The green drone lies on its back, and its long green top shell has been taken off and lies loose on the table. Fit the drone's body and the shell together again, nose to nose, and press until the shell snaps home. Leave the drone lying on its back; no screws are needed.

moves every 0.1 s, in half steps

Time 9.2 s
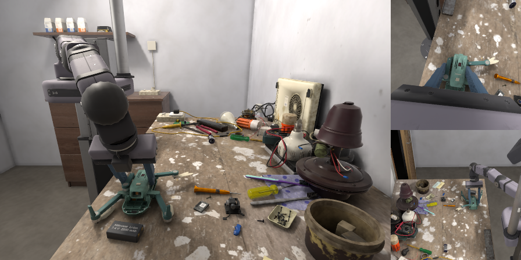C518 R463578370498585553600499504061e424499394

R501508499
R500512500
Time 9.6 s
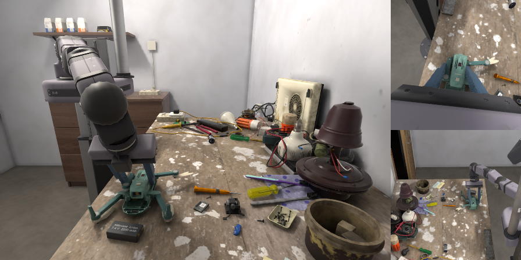C518 R463578370499585553600499504061e424502394

hold
hold
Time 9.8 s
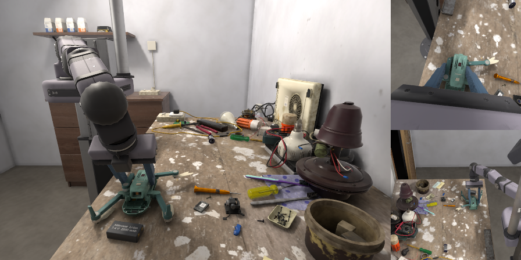C518 R463578370499585553600499504061e424502394

R500506500e499486499
R500498500e501470499
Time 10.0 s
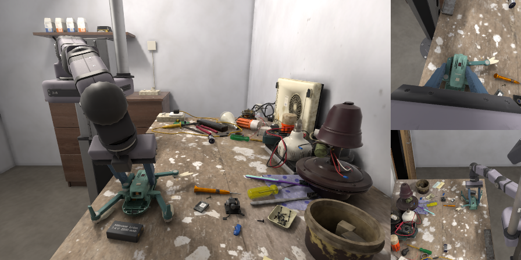C518 R463578370499585553600499504061e424501394

R500492500
R500486500
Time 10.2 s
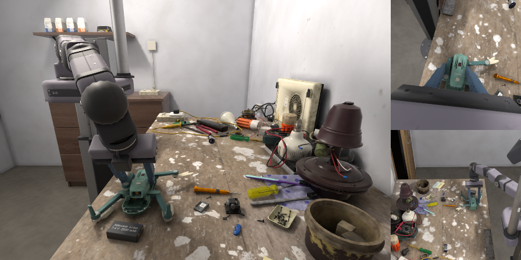C518 R463577370498584553600500504061e424498394

hold
hold
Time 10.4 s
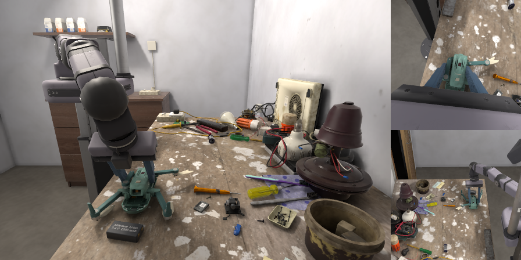C518 R463576370498585553600500504061e424497394

hold
hold
R500502500
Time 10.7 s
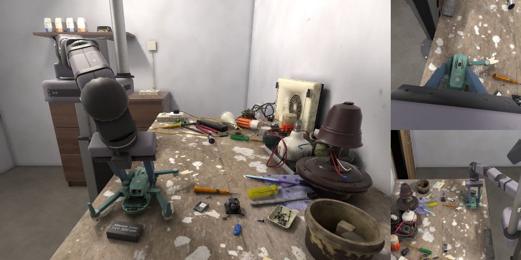C518 R463577370498585553600500504061e424497394

R500508500
R500508500
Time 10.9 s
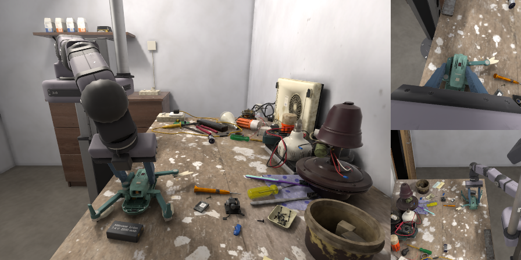C518 R463578370498585553600499504061e424498394

R500508500500500500520
hold
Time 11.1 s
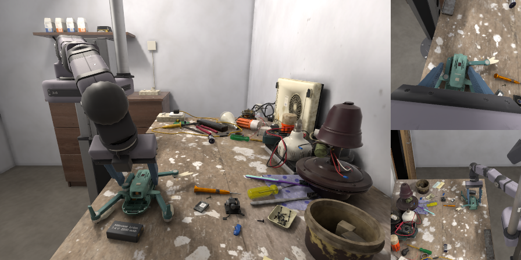C518 R463578370498585553600499504081e424499394

hold
hold
R500498500
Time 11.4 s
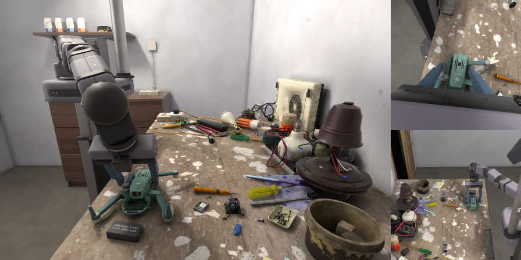C518 R463578370498585553600499504081e424499394

R500484500
R500470500
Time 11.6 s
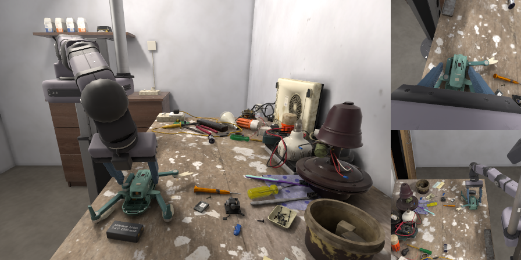C518 R463576370498585553600499504081e424497394

R500454500
R500448500
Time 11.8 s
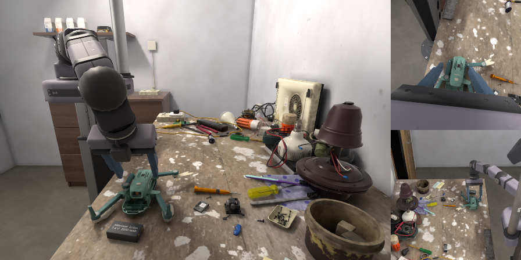C518 R463571370498585553600499504081e425491393

R500448500
R500456500
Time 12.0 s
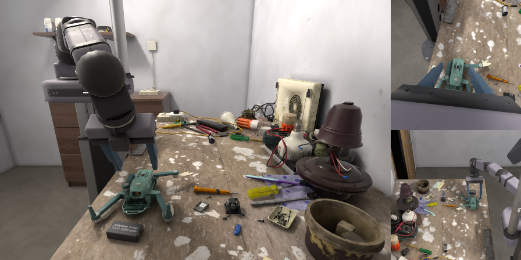C518 R463565370498585553600499504081e424486394

R500474500
hold
